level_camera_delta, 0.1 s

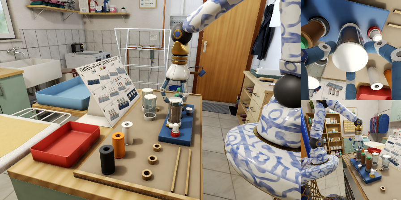R 110 263 658, 0 100 0, -55 0 -83, 51, tips 0 -34 146, 28 16 145, -30 17 146. Base. Camera 422, 1 37 93, 100 -2 0

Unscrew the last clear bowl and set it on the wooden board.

R501500502500447500485t500520493i477487490m524482488 B500500500
